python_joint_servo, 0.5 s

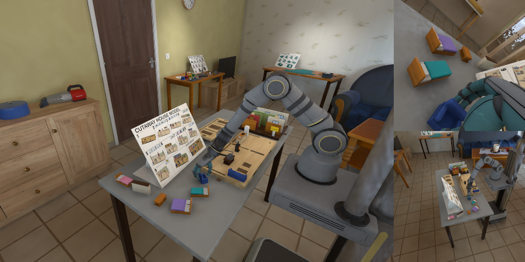R joints -12 44 -3 108 88 29 -128, 481 158 21, 0 0 -100, 53 85 0, 41, tips 13 13 104, 20 67 105, 5 67 105. Torso joints 576. Base. Camera 89 784 637, 51 -73 -46, -81 -58 2
arm.servo_j([-0.210, 0.765, -0.057, 1.886, 1.530, 0.504, -2.240])
arm.gripper.move(0.041)
arm.move_thumb(0.013, 0.013, 0.104)
arm.move_index(0.020, 0.067, 0.105)
arm.move_middle(0.005, 0.067, 0.105)
torso.move(0.576)
base.move(0.000, 0.000, 0.000)

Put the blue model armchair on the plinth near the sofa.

arm.servo_j([-0.191, 0.823, -0.036, 1.865, 1.593, 0.494, -2.322])
arm.gripper.move(0.042)
arm.move_thumb(0.013, 0.014, 0.104)
arm.move_index(0.020, 0.066, 0.105)
arm.move_middle(0.005, 0.066, 0.105)
